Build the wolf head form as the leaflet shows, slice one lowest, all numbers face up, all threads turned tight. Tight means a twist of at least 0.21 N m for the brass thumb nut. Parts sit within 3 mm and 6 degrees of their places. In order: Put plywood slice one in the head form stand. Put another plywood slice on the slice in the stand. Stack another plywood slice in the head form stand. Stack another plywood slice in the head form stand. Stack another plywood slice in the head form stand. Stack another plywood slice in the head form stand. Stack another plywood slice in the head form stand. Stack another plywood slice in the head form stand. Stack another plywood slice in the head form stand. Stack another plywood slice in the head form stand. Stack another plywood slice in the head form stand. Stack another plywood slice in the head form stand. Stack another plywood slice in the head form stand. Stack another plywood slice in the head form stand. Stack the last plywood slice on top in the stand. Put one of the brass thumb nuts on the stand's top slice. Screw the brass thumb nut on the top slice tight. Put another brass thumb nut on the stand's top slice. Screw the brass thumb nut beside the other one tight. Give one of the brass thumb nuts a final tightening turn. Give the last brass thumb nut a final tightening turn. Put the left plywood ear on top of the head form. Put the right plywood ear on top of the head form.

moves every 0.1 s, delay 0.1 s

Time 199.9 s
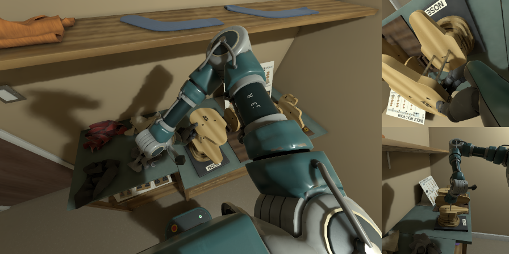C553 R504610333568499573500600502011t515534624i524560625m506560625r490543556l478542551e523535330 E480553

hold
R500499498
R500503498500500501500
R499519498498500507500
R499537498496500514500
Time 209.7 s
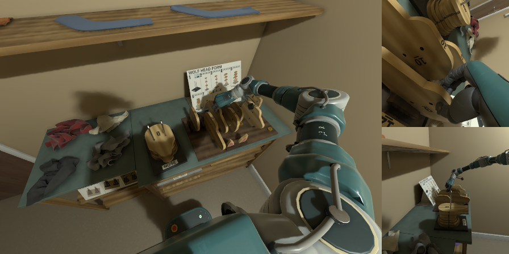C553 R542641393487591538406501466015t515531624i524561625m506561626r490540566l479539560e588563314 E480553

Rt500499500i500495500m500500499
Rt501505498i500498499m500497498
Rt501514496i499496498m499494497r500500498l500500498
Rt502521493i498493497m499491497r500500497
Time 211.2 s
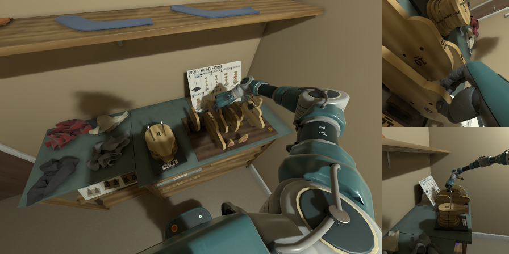C553 R542641393487591539406501466011t515533624i524559625m507559625r491541557l479541553e588563314 E480553

hold
R499488499
R499477499
R500466499500500501500
R500461498
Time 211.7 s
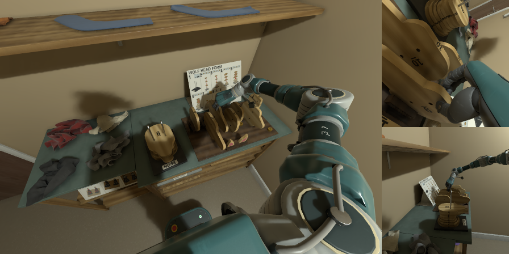C553 R542636393487591538406501466011t515533624i524559625m507559625r490542556l478541551e589561313 E480553

R500453498
R499448498t501518494m498489495r500501500
R499445499
R499446498
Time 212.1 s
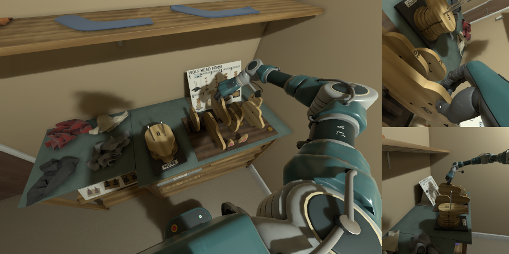C553 R542618393486591538406500466011t515533624i524559625m507559625r490542556l478541551e593555310 E480553

R497455495501500497500e502484497
R494467491502500494500e503486497
R490481485504500489500e505489495
R487492479506499485500e507492492
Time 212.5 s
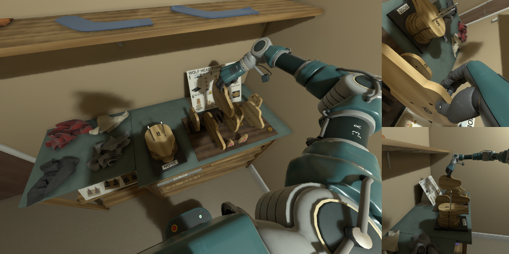C553 R541599392489591540406504466011t515533624i524559625m505558625r490543556l478541551e596549308 E480553

R485495476507499483500e506492493
R485497475507500483500e503492496
R484497476507500482500
R484497475507499482500t500519493m500491495
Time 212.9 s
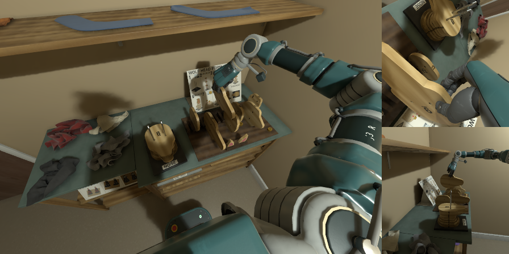C553 R536597383510587548410529467011t515533624i524559625m505558625r490543556l478541551e598545305 E480553

R484497475508499482500
R485498475507499482500
R485498476507499482500
R485498476507499482500
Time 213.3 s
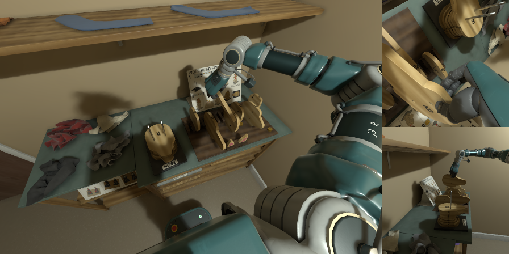C553 R531596374532576557422555470011t516533624i524559625m506558625r490543556l478541551e596541307 E480553

R485498475507500482500
R485498475508500482500e478487516
R484499473508499482500t499519493m500491496
R483499472507499482500
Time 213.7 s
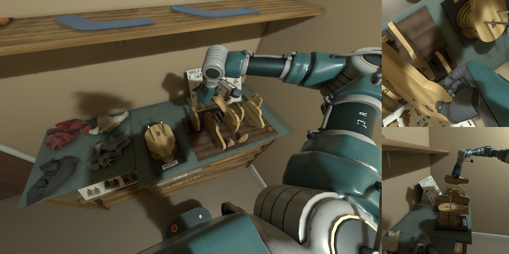C553 R525595364549558565440576477011t516532624i523559625m506557624r490543556l478541551e589537313 E480553

R482500470507500481500
R481501468507500481500
R480502466507499482500
R480502465507499482500e443491519
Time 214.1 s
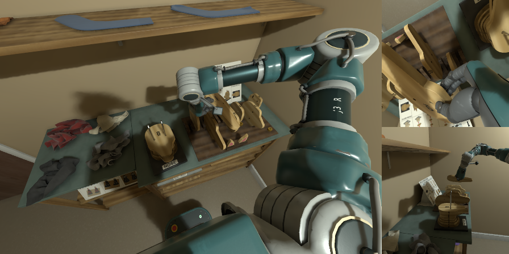C553 R519594354560539570460590484011t516532624i523559625m507557624r490543556l478541551e572532322 E480553

R480502465508500482500e433485515
R480501465508500482500e427482509
R481502466507500482500t498519493e423482501
R483502468506500483500e426485494
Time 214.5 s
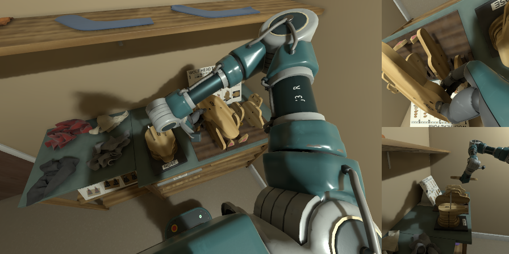C553 R510595338567511574488599496011t516532624i523559625m507557624r490543556l478541551e545527329 E480553

R487501474506500486500e442495493
R490500481504500490500e462504495
R495501489502500495500
hold
